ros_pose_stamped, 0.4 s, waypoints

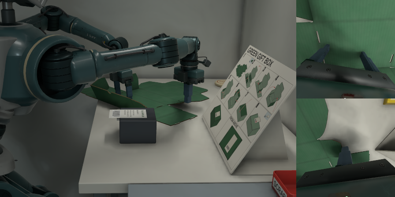R 615 -193 37, 0 -2 -100, 1 -100 2, 0. L 498 42 16, 11 -3 -99, -26 -97 0, 97. Base. Camera -474 -1098 487, 66 68 -30, 72 -69 2
right_pose: {position: {x: 0.6150, y: -0.1933, z: 0.0367}, orientation: {x: 1.000, y: 0.007, z: 0.000, w: 0.008}}
right_gripper: {position: 0.0000}
left_pose: {position: {x: 0.4976, y: 0.0421, z: 0.0156}, orientation: {x: 0.990, y: -0.129, z: 0.055, w: 0.007}}
left_gripper: {position: 0.0968}
base: {forward: 0.0000, left: 0.0000, turn_left: 0.000}

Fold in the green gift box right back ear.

right_pose: {position: {x: 0.6170, y: -0.1491, z: 0.0754}, orientation: {x: 1.000, y: 0.007, z: -0.001, w: 0.004}}
left_pose: {position: {x: 0.4983, y: 0.0430, z: -0.0032}, orientation: {x: 0.990, y: -0.129, z: 0.053, w: 0.004}}
left_gripper: {position: 0.0976}
base: {forward: 0.0000, left: 0.0001, turn_left: 0.000}
